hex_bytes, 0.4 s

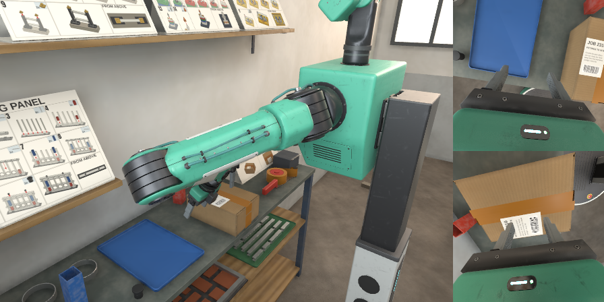R -2 642 1197, -1 100 0, 80 1 -59, 60. L -103 625 967, -36 90 25, 59 0 81, 80. Base. Camera 1619, 0 39 92, 100 -1 0

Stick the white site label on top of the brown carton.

A80A2D6A880D7FD8005D0800800800800800800461800800800
